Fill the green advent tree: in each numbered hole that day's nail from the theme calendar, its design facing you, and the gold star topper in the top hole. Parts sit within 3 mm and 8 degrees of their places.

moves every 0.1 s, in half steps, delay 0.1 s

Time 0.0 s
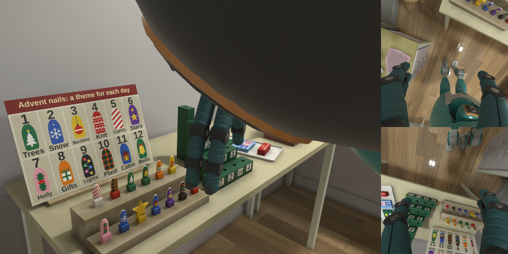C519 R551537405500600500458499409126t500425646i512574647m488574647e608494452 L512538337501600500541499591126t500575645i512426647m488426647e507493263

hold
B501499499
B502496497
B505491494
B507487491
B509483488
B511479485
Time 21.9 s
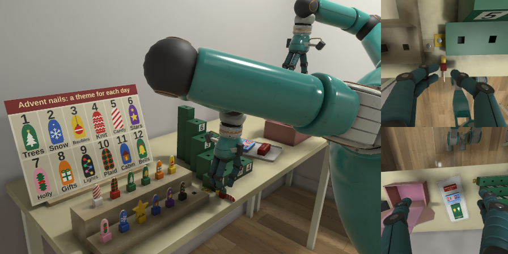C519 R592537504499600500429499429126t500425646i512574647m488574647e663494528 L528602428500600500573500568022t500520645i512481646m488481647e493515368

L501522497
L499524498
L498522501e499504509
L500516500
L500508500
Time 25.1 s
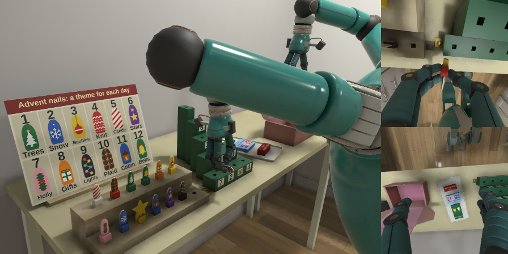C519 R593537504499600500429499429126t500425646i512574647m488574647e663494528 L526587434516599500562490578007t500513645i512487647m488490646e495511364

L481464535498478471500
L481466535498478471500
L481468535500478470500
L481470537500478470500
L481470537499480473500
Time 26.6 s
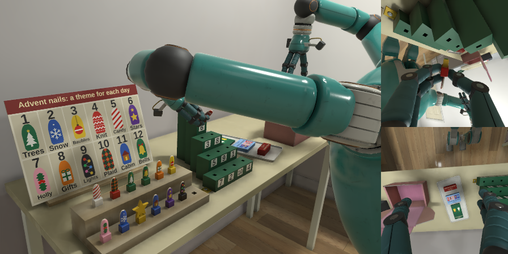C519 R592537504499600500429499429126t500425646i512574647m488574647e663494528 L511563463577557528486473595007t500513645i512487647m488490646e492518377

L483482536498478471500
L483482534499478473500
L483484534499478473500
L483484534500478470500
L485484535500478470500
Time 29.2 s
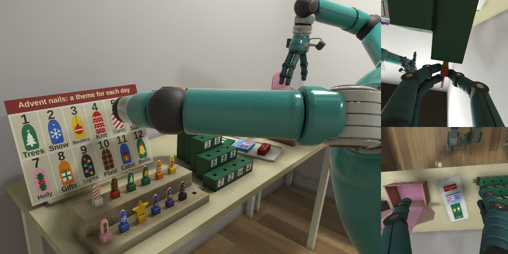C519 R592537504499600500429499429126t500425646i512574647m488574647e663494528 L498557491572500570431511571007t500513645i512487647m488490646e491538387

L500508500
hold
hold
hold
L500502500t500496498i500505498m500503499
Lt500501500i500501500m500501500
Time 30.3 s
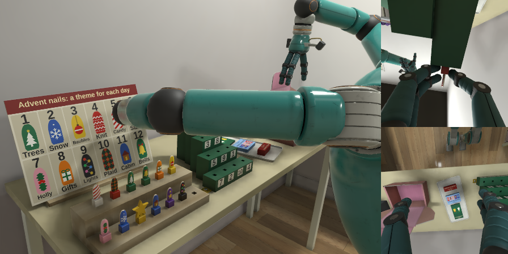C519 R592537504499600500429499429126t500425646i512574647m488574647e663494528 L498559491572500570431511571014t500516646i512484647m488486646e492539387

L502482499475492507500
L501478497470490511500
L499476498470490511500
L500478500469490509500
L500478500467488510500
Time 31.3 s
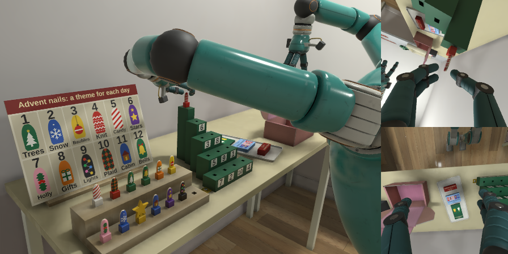C519 R592537504500600500429499429126t500425646i512574647m488574647e663494528 L498549491555549568416530546022t500520646i512481647m488481647e494512382

L503478503469490509500
L501480504469490509500
L501476504470488511500
L504478505468488512500
L505482507467490510500
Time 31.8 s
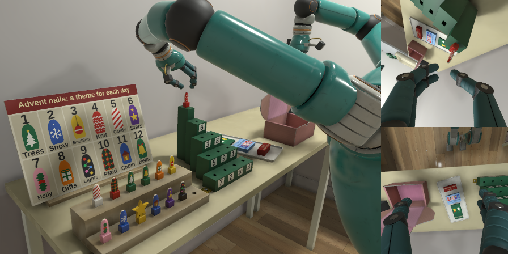C519 R592537504500600500429500429126t500425646i512574647m488574647e663494528 L498543491543571555410533527022t500520646i512481647m488481647e500498389

L505494507469490509500
L505506507470490511500
L502512506470490511500
L501514504471490508500
L501510502481494505500
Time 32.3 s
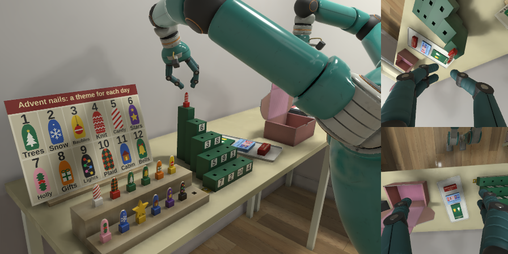C519 R593537504500600500429500429126t500425646i512574647m488574647e663494528 L499544493531589533405530507022t500520646i512481647m488481647e509490404

hold
hold
hold
L500512500t500495500i500505500m500504500
L498524501i500506500m500505500
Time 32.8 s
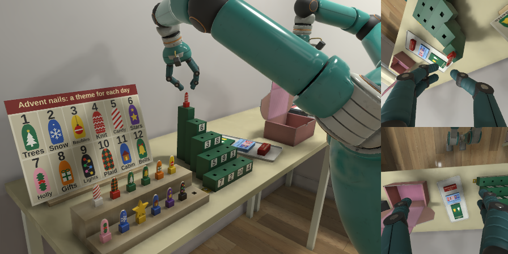C519 R592537504499600500429499429126t500425646i512574647m488574647e663494528 L499545493530591530405529506022t500520646i512481647m488481647e510490405

L498528501t500495500i500506500
L500526500t500495500i500506499m500505500
L500522500t500495500i500506499m500505500
L500516500t500495500i500506500m500505500
Lt500495500i500505500m500505500
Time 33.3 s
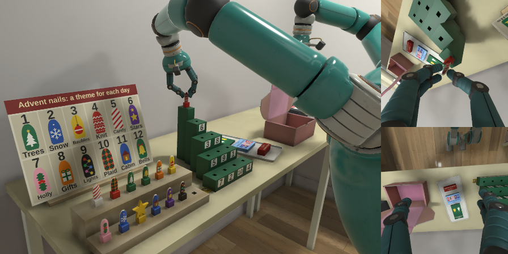C519 R592537504499600500429499429126t500425646i512574647m488574647e663494528 L499552493530591530405530506006t500512646i512489646m488488647e508492405

Lt500495500i500505500m500505500
Lt500495500i500504500m500505500
L500500500t500498499i500502499m500501499
Lt500496498i500504498m500502499
Lt500496497i500505497m500502498
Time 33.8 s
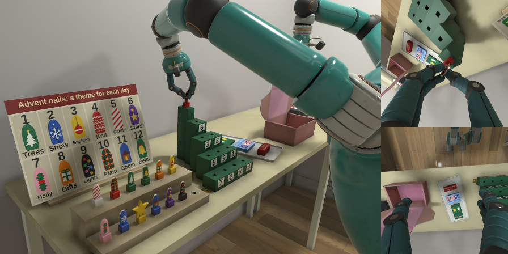C519 R592537504499600500429499429126t500425646i512574647m488574647e663494528 L499552493530591530405530506000t500508646i512493647m488494646e508493405

L500498500t500494498i500506498m500503499
L500488500t500495498i500506498
L500474500
L504460499
L511454496
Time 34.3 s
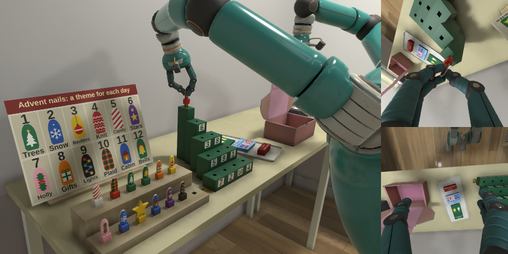C519 R592537504499600500429499429126t500425646i512574647m488574647e663494528 L499549493530591530405530506000t500507645i512493647m488496645e509492405

L533476486499500498500
L556506473497500497500e492486460
L573530467
L577546466497500497500
L579556465497502497500e486504467
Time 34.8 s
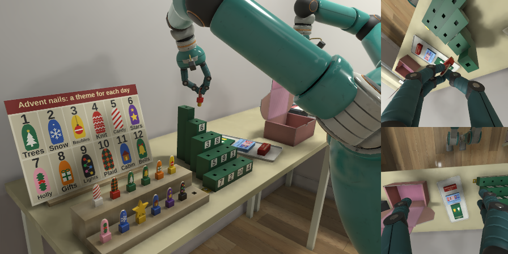C519 R592537504500600500429499429126t500425646i512574647m488574647e663494528 L512548487531591529405531505000t500507645i512493647m488496645e509487398

L578560468497502497500e484512474
L576562468498500494500e492506484
L574564469498500494500e497502492
L571564468497502497500
L569566468497502497500
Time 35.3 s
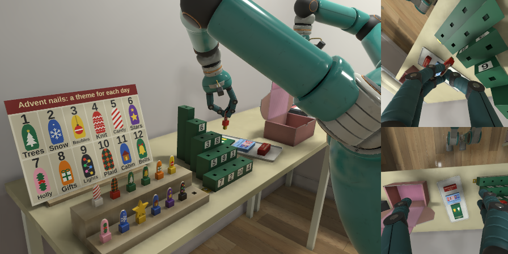C519 R592537504499600500429499429126t500425646i512574647m488574647e663494528 L533565478534590526406534505000t500507645i512493647m488496645e506488392

L566572472
L557574475497500497500
L535566485
L512554493
L502530499
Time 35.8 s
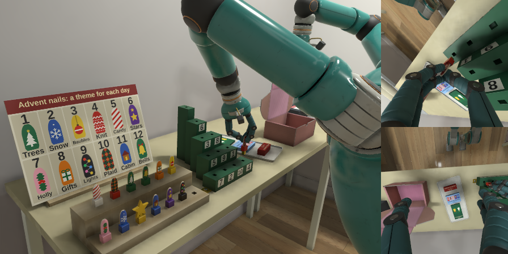C519 R593537504499600500429499429126t500425646i512574647m488574647e663494528 L547584472536590524407536504000t500506645i512493647m488496645e507490397

L500512500
hold
hold
L497500499499504498500
L496504499499506498500i500507497
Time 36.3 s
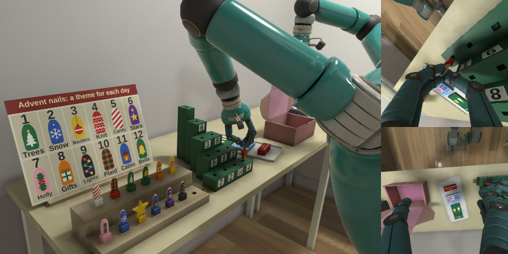C519 R593537504499600500429499429126t500425646i512574647m488574647e663494528 L547586472537590524407537505000t500506645i512493647m488496645e506491398

L498506501
L500506500
L500506500
L500508500
L500512500
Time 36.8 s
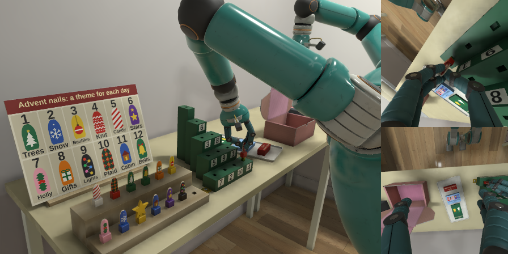C519 R593537504499600500429499429126t500425646i512574647m488574647e663494528 L547588472538590523407537507000t500507645i512493647m488496645e505493399

L498514501
L500516500
L500514500
L500508500
hold
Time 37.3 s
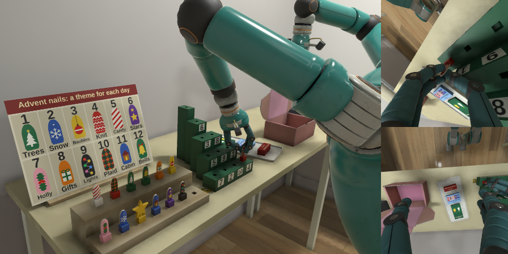C519 R592537504499600500429499429126t500425646i512574647m488574647e663494528 L547592472538590523407537507000t500506645i512493647m488496645e505495400

hold
Lt500498500i500504499
L500500500t500501500i500501500m500501500
Lt500502500i500498500m500498500
L500500500t500503500i500497500m500497500
Lt500504500i500496500m500495500
L500496500t500509500i500492500m500491501
L500486500t500513500i500490499m500489501
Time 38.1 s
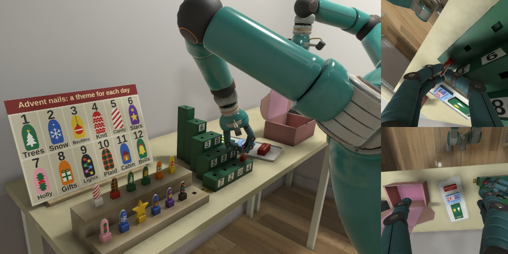C519 R592537504499600500429499429126t500425646i512574647m488574647e663494528 L547591472538590523407537507001t500509645i512490647m488493645e505495400

L497476499t500514500m500490501
L488462491t500512500
L474450482i500498500
L454456461501500502500t500500501
L433466444t500496500m500499500e475510409
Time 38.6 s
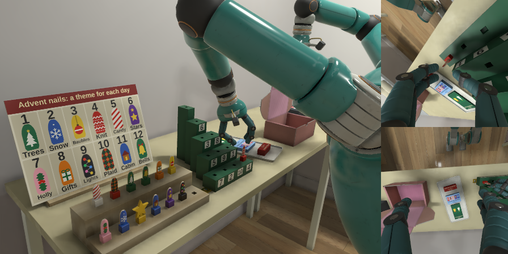C519 R593537505499600500429499429126t500425646i512574647m488574647e663494528 L543582469537590523407537507027t500525645i512481646m488482647e504492394

L421476435501500502500e475522401
L419482434501498502500t500497500e479530401
L419486434501498502500e484536404
L419488434501500502500e493530411
L419490434501500504500e502524423
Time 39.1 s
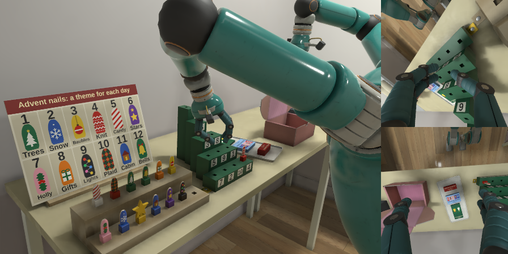C519 R592537504499600500429499429126t500425646i512574647m488574647e663494528 L521576451535590525407535506022t500520645i512481646m488481647e499498367

L419492436e506522428
L419494436501498502500e508522435
L419496436e511518443
L419496434501500502500
L419496434501500504500
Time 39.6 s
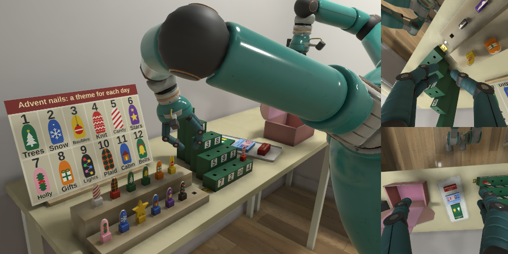C519 R593537504499600500429499429126t500425646i512574647m488574647e663494528 L496574431533590527406533506022t500520645i512481646m488481647e501505345

L419498434501498504500
L419500436
L419502434501500502500
L419502434503500501500
L419504434503498503500
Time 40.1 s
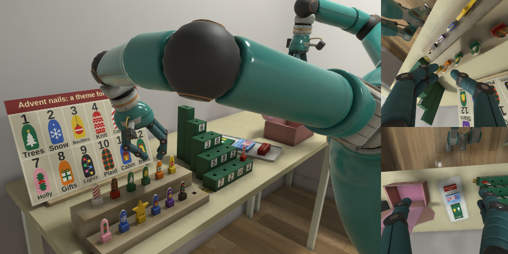C519 R592537504499600500429499429126t500425646i512574647m488574647e663494528 L476574414532590529405531506022t500520645i512481646m488481647e503509339

L422508439
L437512448
L453516464
L476512481501500502500
hold
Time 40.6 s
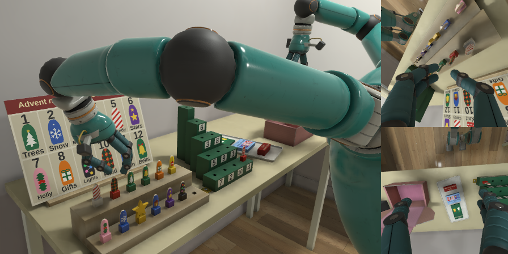C519 R592537504499600500429499429126t500425646i512574647m488574647e663494528 L459577400530590531405530506022t500520645i512481646m488481647e502511340

L500500500
hold
Lt500496500i500504500m500504500
L499512503t500495500m500505500
L497522503t500495500i500504500
L498528501t500495500i500505500m500505500
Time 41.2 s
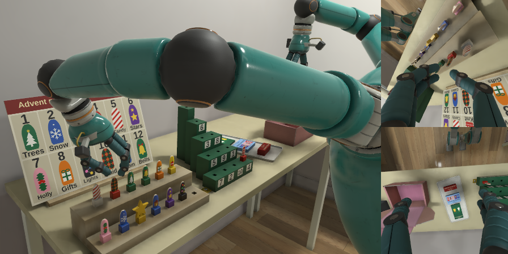C519 R592537504499600500429499429126t500425646i512574647m488574647e663494528 L459578400530590531405529506017t500518646i512483646m488483647e502512340

L498528501t500495500m500505500
L500520500t500495500i500505500m500505500
L500512500t500495500i500505500m500505500
L500508500t500495500i500505500m500505500
Lt500495500i500505500m500505500
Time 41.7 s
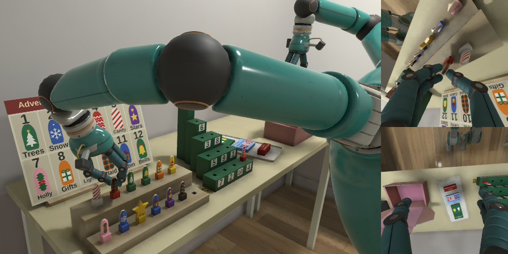C519 R592537504499600500429499429126t500425646i512574647m488574647e663494528 L458584400530590531405529506004t500511646i512489646m488490647e501513341

Lt500496500i500505500m500505500
Lt500499499i500501499m500501499
Lt500496497i500503498m500502498
Li500504497m500502498
L500498500t500495498i500505498m500503499
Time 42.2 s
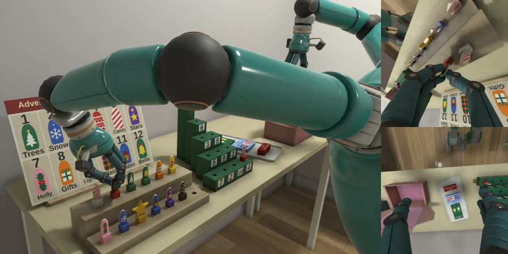C519 R592537504499600500429499429126t500425646i512574647m488574647e663494528 L458584400530590531405529506000t500507645i512492647m488495646e501513341

L500486500
L500470500
L500446500
L503428503
L518430515498500501500
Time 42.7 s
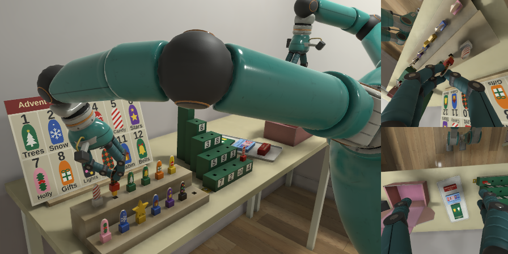C519 R592537504499600500429499429126t500425646i512574647m488574647e663494528 L458577400530590531405529506000t500506645i512492646m488496646e502512340

L536444528
L559466545499500498500
L577486559499500496500
L583498566e503488503
L583502566497502497500e501486508
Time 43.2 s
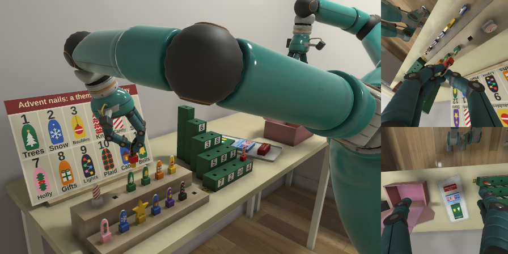C519 R592537504500600500429499429126t500425646i512574647m488574647e663494528 L471565410530591530405530505000t500506645i512492646m488496646e504510337

L586504567
L585512565499500496500
L585514565499500496500
L583514564
L581516566499500498500e489480545
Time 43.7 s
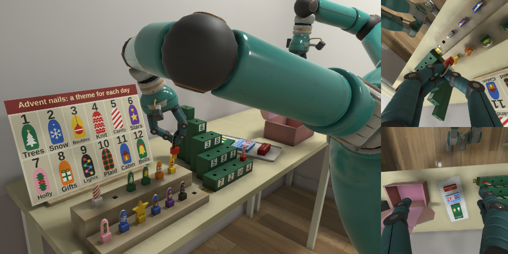C519 R592537504500600500429499429126t500425646i512574647m488574647e663494528 L494567428532591527405532505000t500506645i512492646m488496646e502507342

L583518566499500496500e488478555
L583520564e489480564
L583524564499502498500e490480567
L581526564499502498500
L581528564499500496500
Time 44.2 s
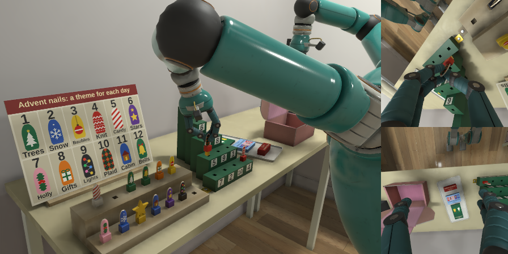C519 R592537504500600500429500429126t500425646i512574647m488574647e663494528 L517572446534591525406534505000t500506645i512492646m488496646e499501358

L579534561
L574540556499500498500
L554546542
L530544525
L512526510
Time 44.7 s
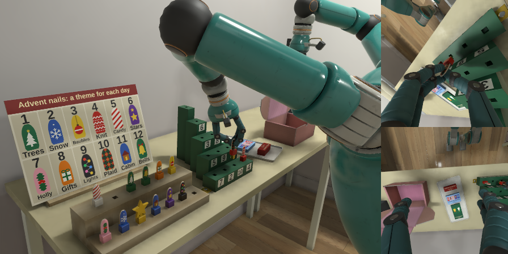C519 R593537505500600500429499429126t500425646i512574647m488574647e663494528 L537583462536590524407536505000t500506645i512492646m488496646e498500381

L503508501
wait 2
L500500500
hold
L500502500
L500504500503498503500e504490501
